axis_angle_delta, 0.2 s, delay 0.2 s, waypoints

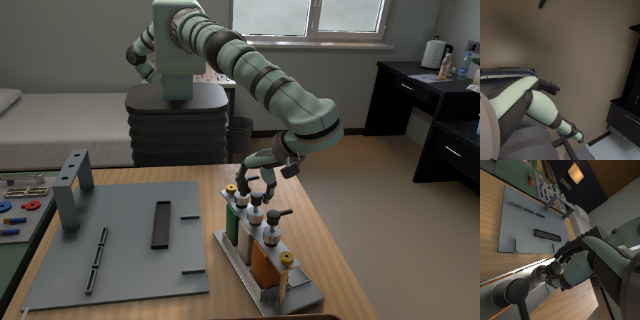R 119 -729 1083, 1 3 -100, -71 71 2, 34, tips 13 16 104, 20 62 105, 5 62 105. L 145 240 812, 82 -57 -10, -7 -27 96, 81, tips 13 10 103, 18 -89 104, 3 -90 105. Base. Camera -22 -1289 1469, 16 86 -47, 99 -16 4

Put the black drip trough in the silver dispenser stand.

right position: 0.0 0.0 1.5; thumb: 0.0 0.0 0.0; index: 0.0 0.0 0.0; middle: 0.0 0.0 0.0
left position: 0.0 0.1 -0.1; rotation: -0.30 0.10 -0.95 0.3
base: 0.0 0.0 0.1
